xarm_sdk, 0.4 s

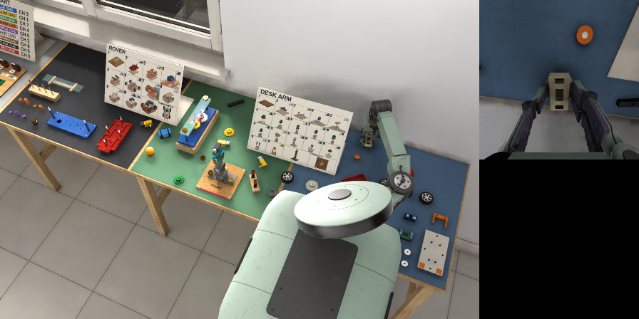R 907 -10 48, 13 3 -99, -18 98 0, 44. Base. Camera -449 -24 1669, 51 26 -82, 41 -91 -3
arm.set_servo_cartesian([907.5, -10.0, 47.8, 179.7, 7.9, -169.5])
arm.set_gripper_position(315)
base.move(0.0, 0.0, 0.0)

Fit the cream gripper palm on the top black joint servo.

arm.set_servo_cartesian([907.4, -9.5, 47.9, 179.8, 8.0, -169.5])
arm.set_gripper_position(138)
base.move(0.0, -0.2, 0.0)
